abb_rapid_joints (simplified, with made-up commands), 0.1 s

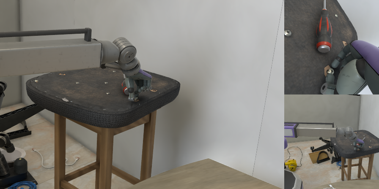R joints -52 88 306 17 -54 -41, 558 729 204, 14 -2 -99, 9 100 -1, 3, tips 18 32 103, 18 64 105, 6 35 85, -8 32 77, -18 31 69. Torso joints 431. Camera 964 -713 783, -24 90 -35, 96 28 7
MoveAbsJ [-52.0,88.2,306.0,16.6,-53.9,-41.0], v10, fine, tool0;
g_MoveTo 2.6;
Set_thumb [18.1,31.8,103.4];
Set_index [18.1,63.6,104.5];
Set_middle [6.4,35.1,85.0];
Set_ring [-8.4,31.5,77.3];
Set_little [-18.0,31.3,68.8];
Set_torso [431.0];

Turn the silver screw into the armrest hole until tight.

MoveAbsJ [-50.5,88.0,318.7,26.0,-58.4,-61.9], v600, fine, tool0;
g_MoveTo 2.8;
Set_thumb [18.0,31.6,103.9];
Set_index [18.1,63.2,104.4];
Set_middle [6.4,35.6,86.3];
Set_ring [-8.6,31.4,76.5];
Set_little [-17.9,31.9,69.8];
